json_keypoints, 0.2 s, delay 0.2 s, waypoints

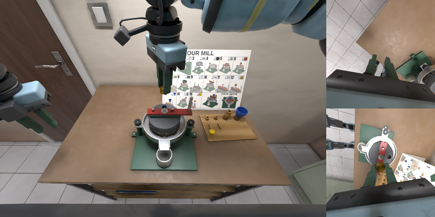R 457 -2 278, 0 0 -100, 90 43 0, 25. L 372 335 202, 0 0 -100, 52 -86 0, 24. Base. Head 0 47. Camera 182 1 478, 68 0 -73, 0 -100 0
{"right": {"points": [457.4, -1.8, 397.7, 436.8, -11.7, 277.7, 477.4, 7.4, 277.6]}, "left": {"points": [372.2, 334.5, 321.8, 383.7, 316.1, 201.8, 360.9, 354.0, 201.9]}, "base": [0.0, 0.0, 0.000], "head": [0.000, 0.819]}

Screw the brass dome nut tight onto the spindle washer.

{"right": {"points": [457.6, -3.7, 362.8, 439.6, -11.9, 242.8, 474.8, 4.7, 242.7]}, "left": {"points": [372.2, 334.0, 321.8, 383.7, 315.7, 201.7, 360.9, 353.5, 201.9]}, "base": [0.0, -0.2, 0.000], "head": [-0.001, 0.816]}
